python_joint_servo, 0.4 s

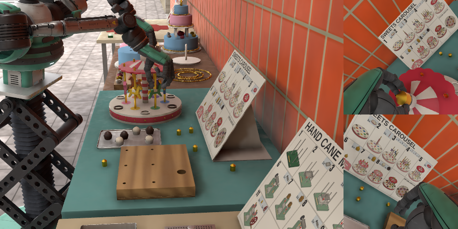R joints 113 54 -103 104 74 -60 45, 570 -176 190, 0 0 -100, 98 19 0, 21, tips 13 20 124, 21 55 126, 7 57 125, -10 40 66, -22 39 59. L joints 143 53 -121 132 79 -72 83, 428 141 225, -2 1 -100, -100 -8 2, 18, tips 15 -31 124, 24 -65 125, 6 -63 124, -10 -41 63, -21 -40 57. Torso joints 257. Base. Camera 858 -1390 573, -19 91 -37, 98 20 -1
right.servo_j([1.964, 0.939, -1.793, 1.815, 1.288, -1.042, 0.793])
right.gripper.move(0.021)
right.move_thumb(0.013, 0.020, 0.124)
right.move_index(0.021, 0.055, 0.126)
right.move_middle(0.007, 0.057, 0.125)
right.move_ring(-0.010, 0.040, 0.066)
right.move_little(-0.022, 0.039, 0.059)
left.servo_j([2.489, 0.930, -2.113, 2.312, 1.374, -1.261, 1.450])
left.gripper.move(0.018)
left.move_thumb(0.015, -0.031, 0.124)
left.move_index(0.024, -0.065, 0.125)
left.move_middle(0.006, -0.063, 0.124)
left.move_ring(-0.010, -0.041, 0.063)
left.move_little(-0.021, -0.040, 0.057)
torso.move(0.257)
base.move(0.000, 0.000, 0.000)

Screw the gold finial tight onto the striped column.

right.servo_j([1.965, 0.942, -1.793, 1.816, 1.289, -1.043, 0.791])
right.move_little(-0.021, 0.039, 0.059)
left.servo_j([2.388, 1.144, -2.068, 2.203, 1.720, -0.931, 0.289])
left.gripper.move(0.003)
left.move_thumb(0.017, -0.058, 0.113)
left.move_index(0.022, -0.051, 0.121)
left.move_middle(0.005, -0.051, 0.119)
left.move_ring(-0.010, -0.041, 0.059)
left.move_little(-0.021, -0.040, 0.054)
